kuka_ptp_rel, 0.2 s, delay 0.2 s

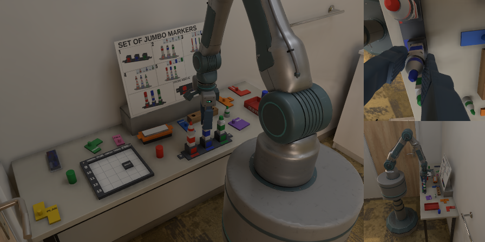R joints 18 32 130 1 18 109, 413 -121 104, -1 1 -100, 79 -61 -1, 26. Torso joints 251. Base. Camera -233 610 784, 60 -56 -57, -70 -72 -2

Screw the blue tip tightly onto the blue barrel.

PTP_REL {A1 -0.04, A2 0.17, A3 -0.13, A4 -0.52, A5 -0.02, A6 2.03}
GRIP(16.5)
